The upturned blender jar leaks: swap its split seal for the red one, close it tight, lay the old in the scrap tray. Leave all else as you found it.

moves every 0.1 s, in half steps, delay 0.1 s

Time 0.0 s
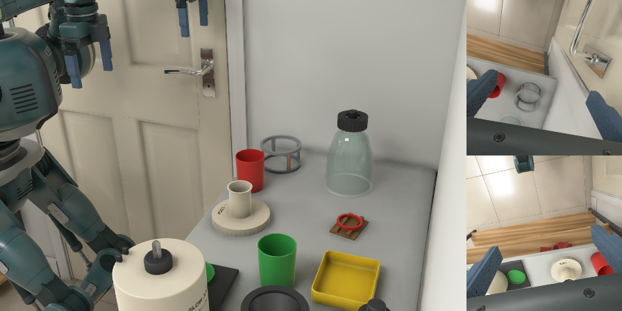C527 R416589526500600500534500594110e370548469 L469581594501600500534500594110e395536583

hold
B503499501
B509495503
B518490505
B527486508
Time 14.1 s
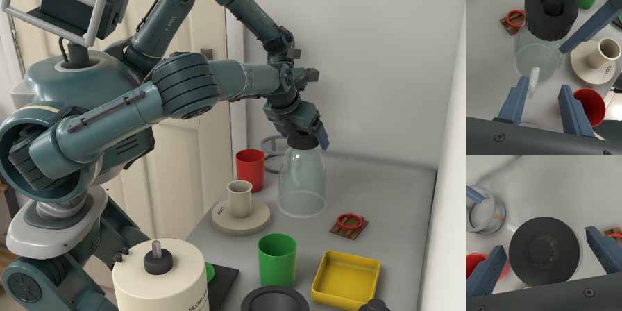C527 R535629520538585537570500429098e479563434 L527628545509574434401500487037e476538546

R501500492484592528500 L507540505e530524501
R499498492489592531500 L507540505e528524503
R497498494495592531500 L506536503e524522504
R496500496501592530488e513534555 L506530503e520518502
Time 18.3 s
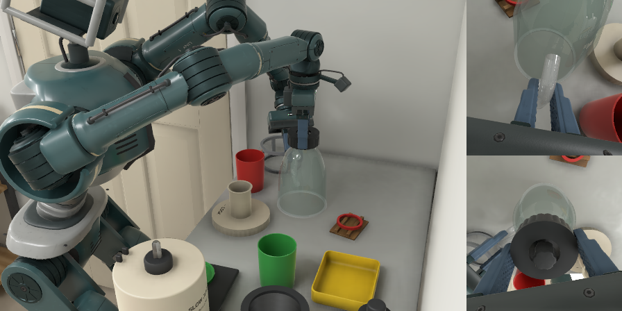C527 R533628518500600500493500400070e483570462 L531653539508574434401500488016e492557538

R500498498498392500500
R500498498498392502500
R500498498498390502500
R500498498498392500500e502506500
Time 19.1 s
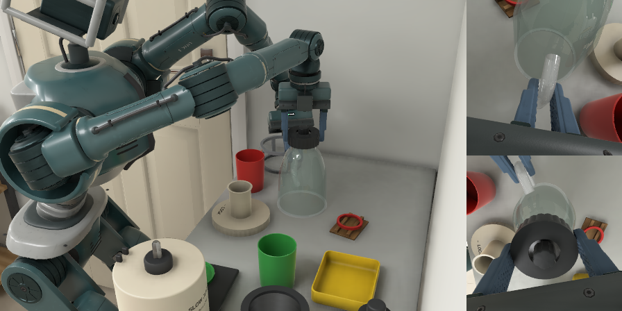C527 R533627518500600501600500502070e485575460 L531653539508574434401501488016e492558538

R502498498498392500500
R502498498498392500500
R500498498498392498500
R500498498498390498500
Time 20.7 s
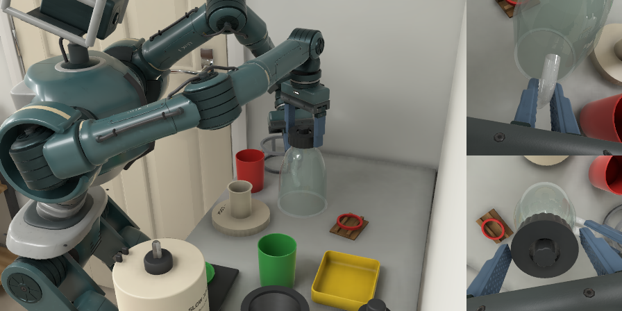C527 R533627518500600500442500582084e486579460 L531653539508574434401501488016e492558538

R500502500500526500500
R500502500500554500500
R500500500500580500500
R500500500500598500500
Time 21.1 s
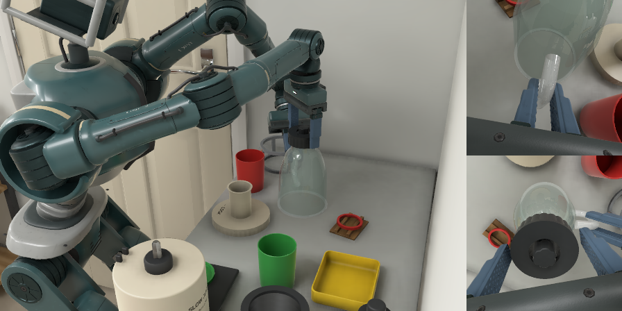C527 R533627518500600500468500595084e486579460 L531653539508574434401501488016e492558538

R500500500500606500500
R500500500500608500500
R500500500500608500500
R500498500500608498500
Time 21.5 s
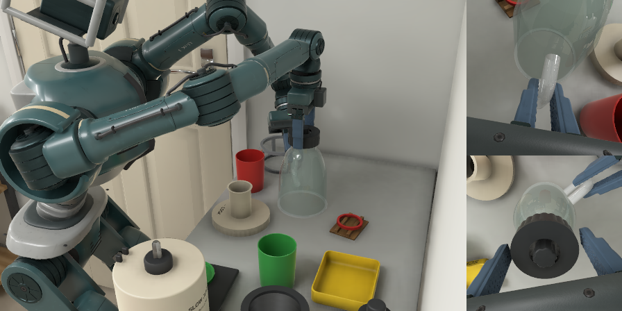C527 R533627518500600500546500589084e486578460 L531653539508574434401501488016e492558538

R500498502500608498500
R500500500500608500500e494486503
R500500500500608500500
R500500500500608500500
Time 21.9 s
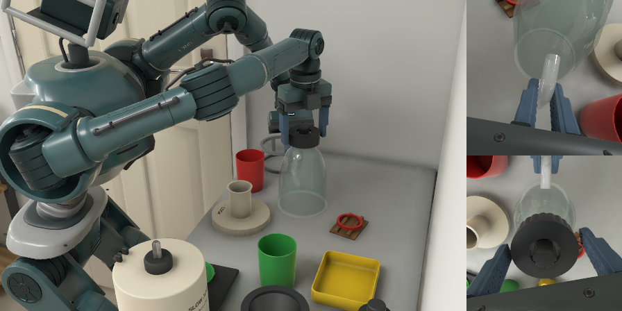C527 R533627518500600500597500525084e485576460 L531653539508574434401501488016e492557538

R500500500502608500500
R500500500500610498500
R500500500500608498500
R500500500500606500500
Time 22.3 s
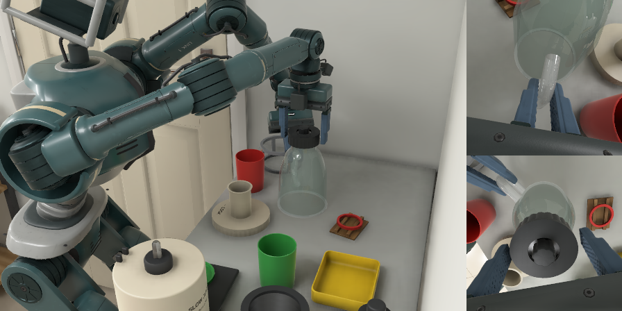C527 R533627518500600500584500446084e484574461 L531653539508574434401501488016e492557538

R500500498500610500500e493484507
R500500500500608500500
R500500502500608498500
R500500502500608498500
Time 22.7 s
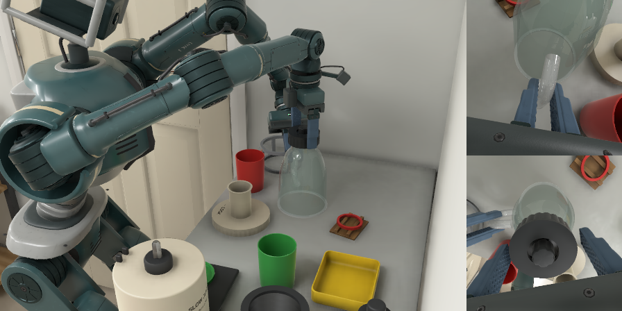C527 R533627518500600500517500401084e483571462 L531653539508574434401501488016e492558538

R498500500500608500500
R500500500500608500500
R500500500500608500500
R500500500500608500500
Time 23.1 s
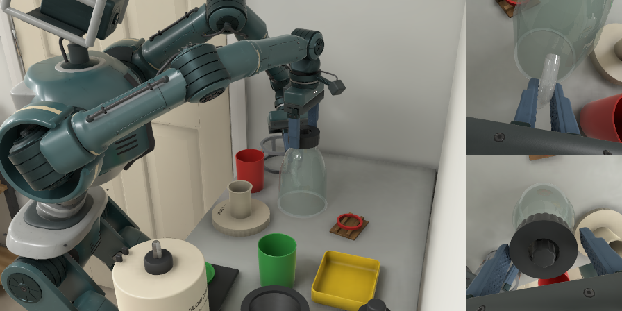C527 R533627518500600500438500421084e482568464 L531653539508574434401501488016e492558538

R500500500500606500500
R500500500500606498500
R500500500500590498500
R500500500500564500500
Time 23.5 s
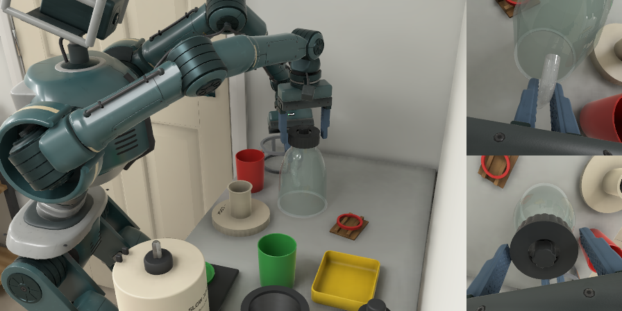C527 R533627518500600500401500489084e480566465 L531653539508574434401501488016e492558538

R500498500500536500500
R500500500
hold
R500500500500500500460
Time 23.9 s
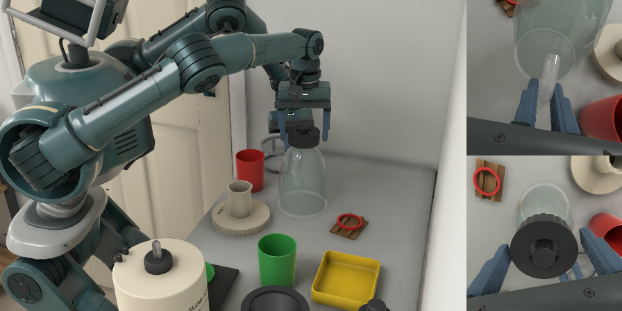C527 R533627518500600500401500512084e480565466 L531653539508574434401501488016e492558538

R500500500500500500460
R500500500500500500460
R500500500500500500460
R500500500500500500490
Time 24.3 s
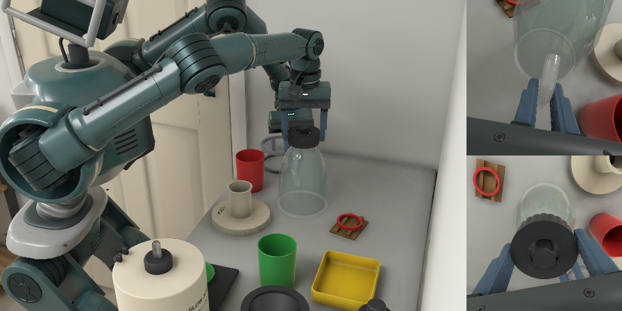C527 R533627518500600500401500512071e480565466 L531653539508574434401501488016e492558538

R500500500500498500490
R500500500500500500490
hold
R500500500500500500500
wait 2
R500500500500474500500
R500500500500444500500
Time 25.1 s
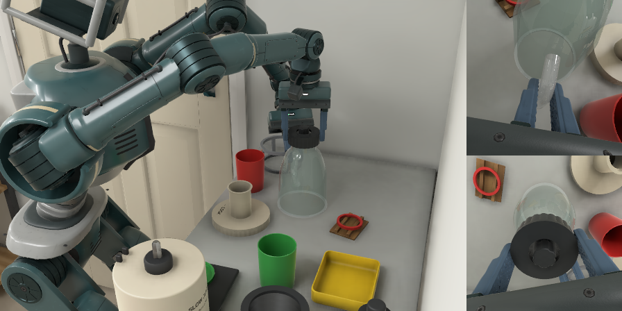C527 R533627518500600500400500510071e480565466 L531653539508574434401501488016e492558538

R500500500500420502500
R500500500500402502500
R498500500500394502500
R498500500500392502500
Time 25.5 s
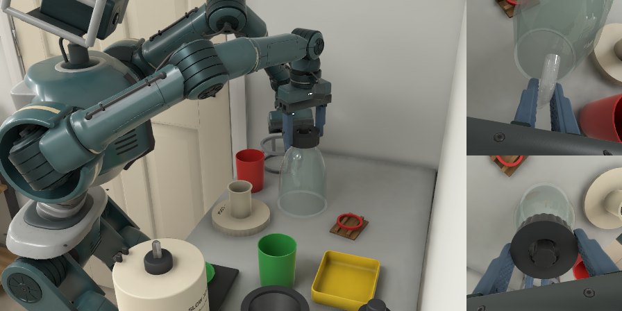C527 R533627518501600500415501447071e481567464 L531653539508574434401501488016e492558538

R498500500498390502500
R498500500498392502500
R498500500498392502500
R498500498498392502500
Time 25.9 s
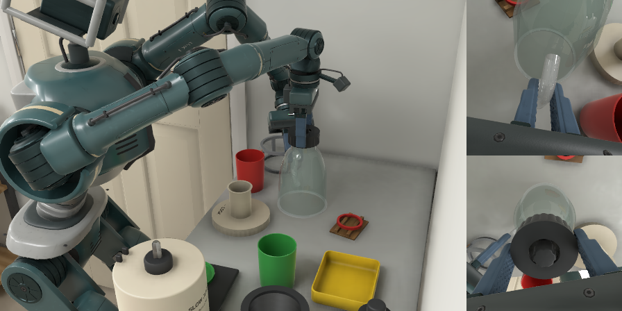C527 R533627518501600501482501402071e483570462 L531653539508574434401501488016e492558538

R498500498498392500500
R498500498498392500500
R500500498498392500500
R500500498498392500500
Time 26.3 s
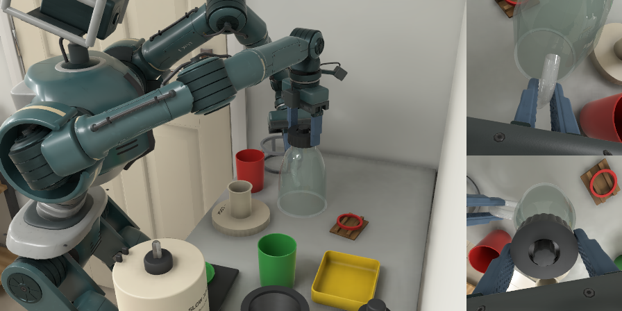C527 R533627518500600501560501420071e484573461 L531653539508574434401501488016e492558538

R500498498498392500500
R500498498498392500500
R500498498498394498500
R500498498498392498500
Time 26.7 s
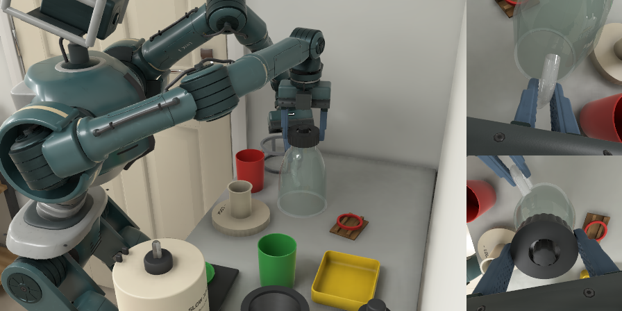C527 R533627518499600501600501491071e485576460 L531653539508574434401501488016e492558538

R500498498498392498500
R502498498498392498500
R502498498498392498500
R502498498500392498500
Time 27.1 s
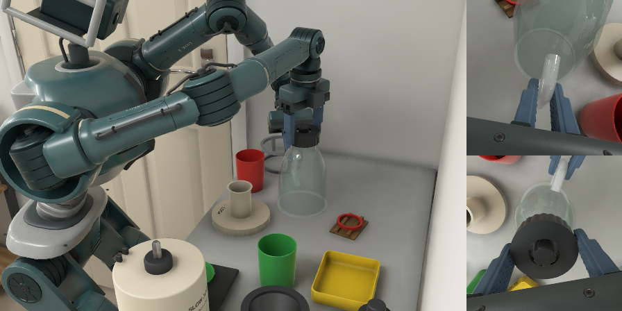C527 R533626518499600500574500567071e486578460 L531653539508574434401501488016e492558538

R502498498500392498500
R502498500500392498500
R502498500500392500500e498496500
R502498500500396500500
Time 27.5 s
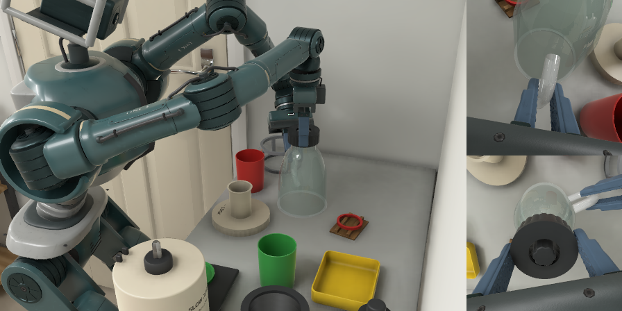C527 R533626518499600500500500600071e487580460 L531653539508574434401501488016e492558538

R500498500500412500500
R500500500500434500500
R500498500500462500500
R500494500
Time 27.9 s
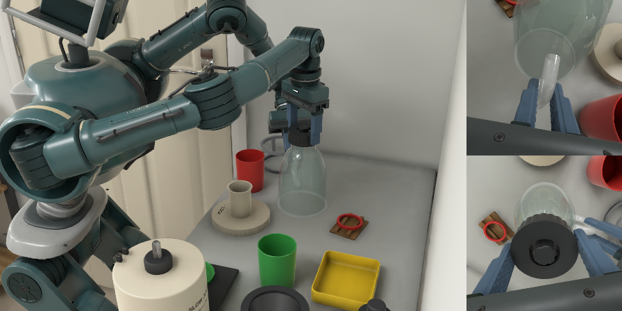C527 R533626518500600500444500583071e487580460 L531653539508574434401501488016e492557538

hold
R500498502
hold
hold
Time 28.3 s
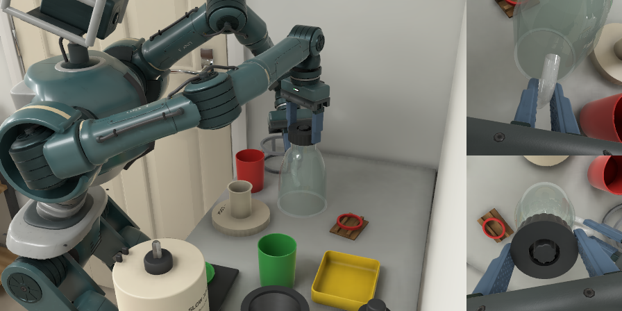C527 R533625518500600500442500582071e486580460 L531653539508574434401501488016e492557538

L500500502500500502522
hold
hold
hold
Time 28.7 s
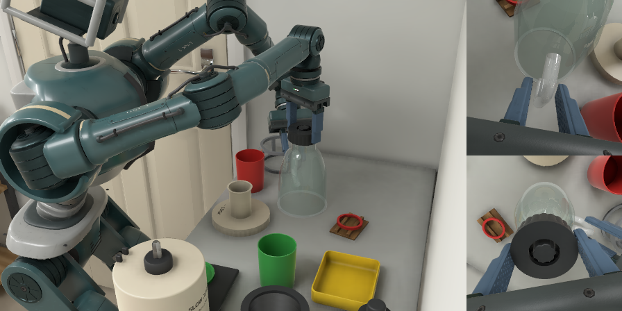C527 R533625518500600500442500582071e486580460 L531653539508574434401500488034e492558538

R500498500 L498498500
R500488500 L498488502
R500476500 L499474506
R500466500 L499454512498506500500
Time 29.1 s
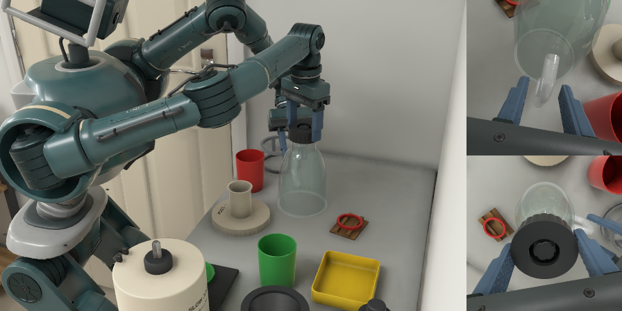C527 R533623518500600500442500582071e486579460 L531651540508574434401500488038e492557538

R498456496 L499438512494512501500
R494446478500508500500 L504430500490522501500
R488446455500516500500 L509430485486530501500
R479478430500520500500 L512432475486532503500
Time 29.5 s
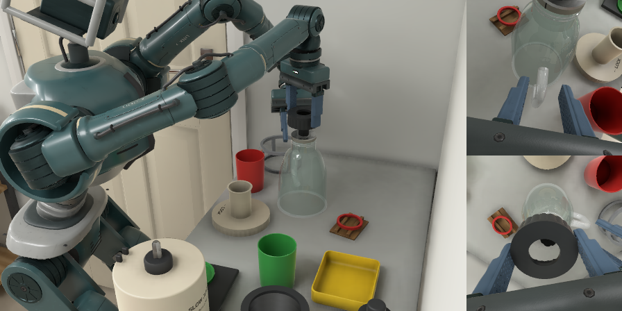C527 R532613515500600500446500584071e485574460 L532637541499571429400499501038e489552540

R474518414500522500500 L513434467486532503500
R474548414500522500500 L517436462484532501500
R475568422500522502500 L517440462484532501500
R478582434500522502500 L515446464486530503500
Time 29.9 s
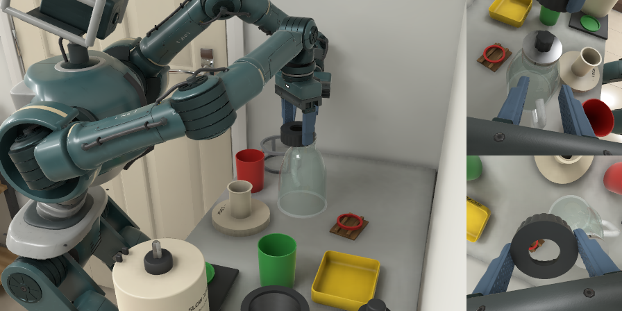C527 R526618497501600500461500592071e484574438 L535622533479562425403499526038e489551544

R483588445500520502500 L513454467488524503500
R486592455500520500500 L510468477492518501500
R489598463500522500500 L507482485494510501500
R489602471500522500500 L503492494496504500500
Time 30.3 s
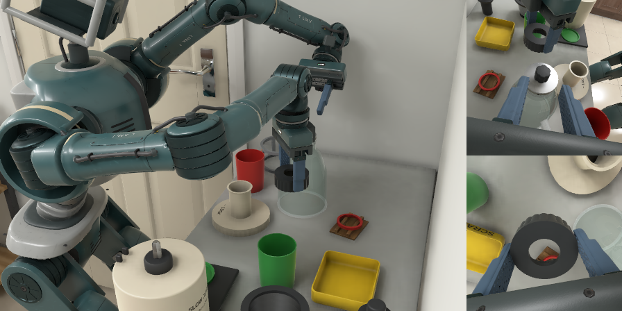C527 R523638485500600500476500597071e483583423 L537614527465557426409500542038e491554544

R492602479500520500500e498540480 L502498498
R495596486500520500500
R497584494500518500500
R500562498500510500500
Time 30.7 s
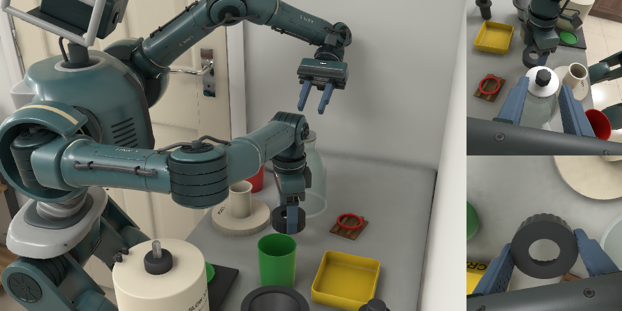C527 R521661481500600500492500600071e482593418 L537613526464556425410500543038e492554544

R500536500
R500516500
hold
R500500500
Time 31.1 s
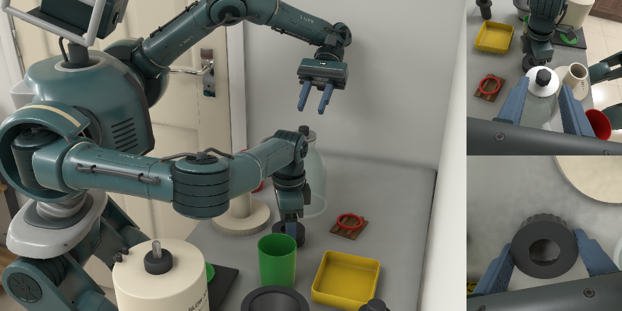C527 R521668480500600500495500600071e483598418 L537613526464556425410500543038e492554544

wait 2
R500504500
R500506500
R500508500
R500508500
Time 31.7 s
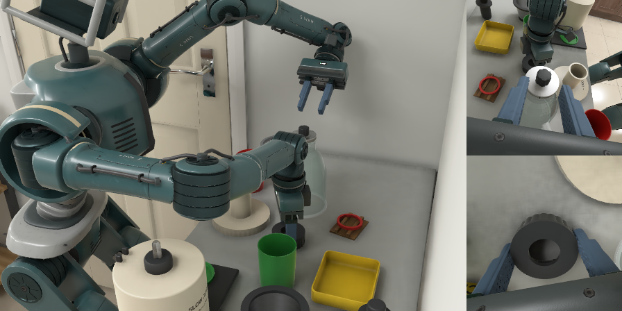C527 R521669480500600500495500600071e483598418 L537613526464556425410500543038e492554544

R500510500
R500510500
R500500500
hold
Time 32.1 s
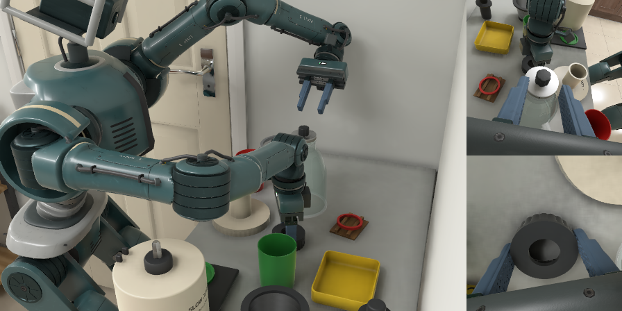C527 R521670480500600500495500600071e483599419 L537613526464556425410500543038e492554544

hold
hold
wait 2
R500500500500500500515
hold
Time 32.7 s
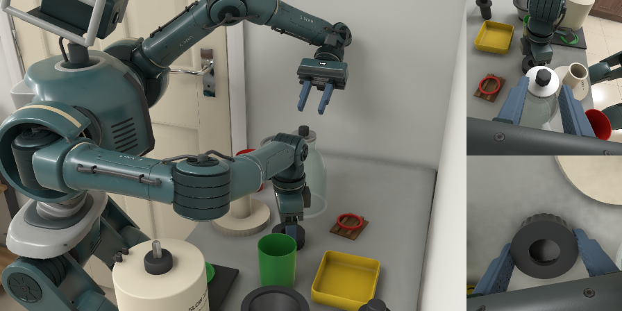C527 R521670481500600500495500600073e483599419 L537613526464556425410500543038e492554544

hold
hold
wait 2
L497506494500500500495
L493512485
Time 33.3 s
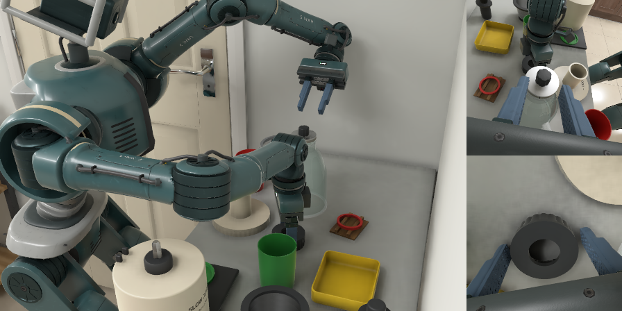C527 R521670481500600500495500600086e483599419 L537613526464556425410500543037e492554544

L485522471
L481530464
L483528465
L485522471
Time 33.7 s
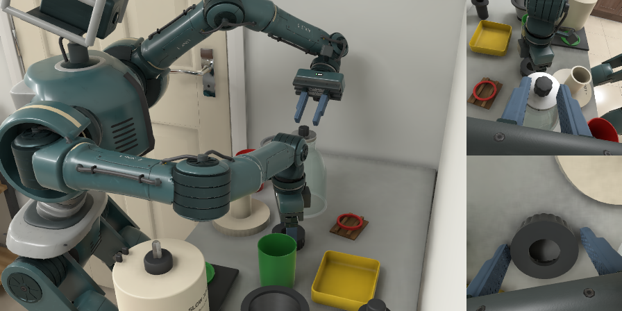C527 R521670480500600500495500600086e483599419 L534618520464556425410500543033e491556538

L490516479
L495510486
hold
hold
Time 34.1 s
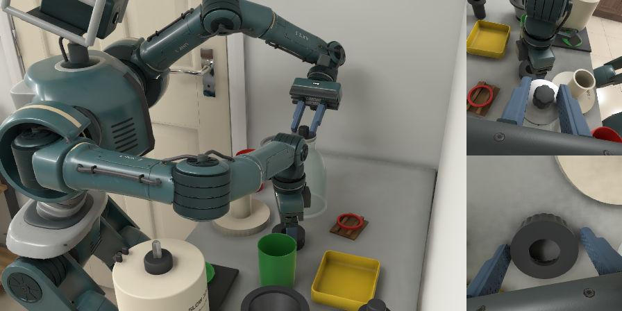C527 R521670481500600500495500600086e483599419 L532622516464556425410500543033e490557533

L500500500500500500467
hold
hold
hold
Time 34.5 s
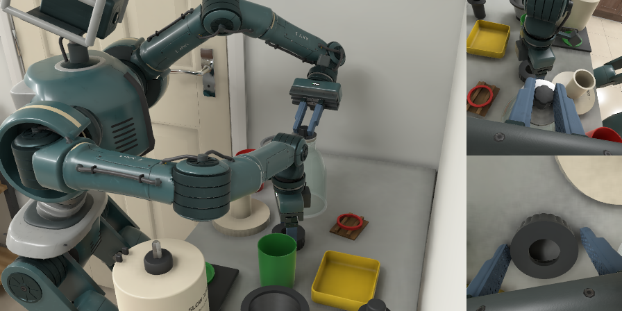C527 R521670481500600500495500600086e483599419 L532622516464556425410500543022e490557533

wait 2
R500488500 L500490500
R500474500500500500460 L500480500
R500450502500500500460 L498472502
R503432508500500500460 L493468507
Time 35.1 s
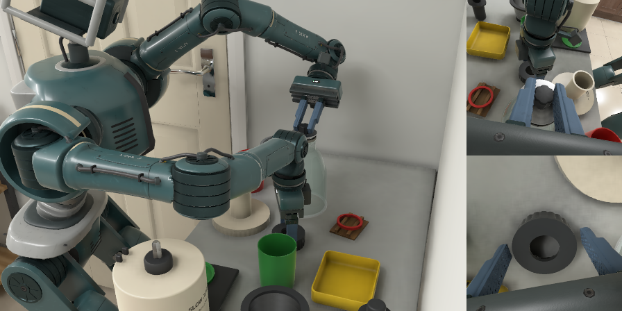C527 R521667481500600500495500600083e483597418 L532619516464556425410500543022e489556533

R510416519500500500460 L476466524
R513410529500500500460 L460470542e475464510
R514412539500500500460 L445482555e474462519
R516414547500502500465 L436494564e475460530
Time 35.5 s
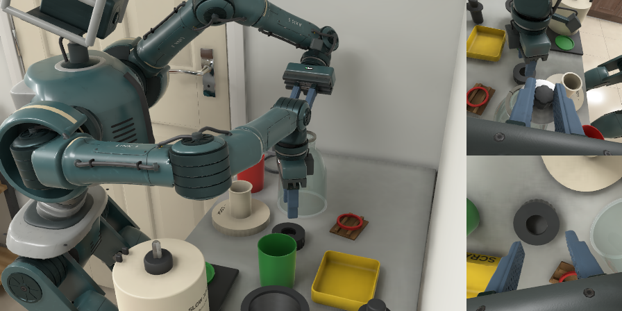C527 R523649484500600500495500600047e483589421 L527613521465556425410500543022e485550534

R521418550 L439502562e481466530
R521418554500500500500 L447504555e485472532
R521422556 L463506538e489480529
R523426558 L478504522e492486521
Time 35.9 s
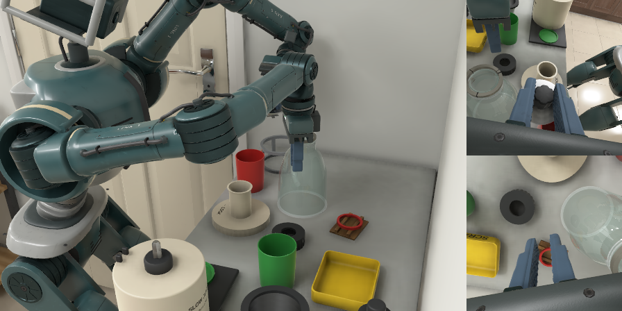C527 R527630496500600500495500600013e485580434 L514612534465556425410500543022e480543541

R523436558 L489502511e497492510
R521452554 Le498498504
R516478539
R508498523
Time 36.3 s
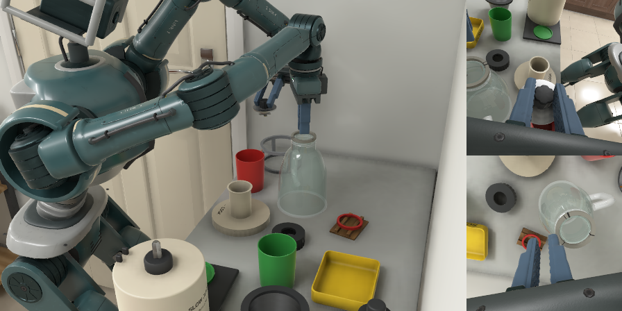C527 R532616508500600500495500600012e486574451 L511613537464556425410500543022e479541544

R505502510
R502502502
hold
hold
R500512500
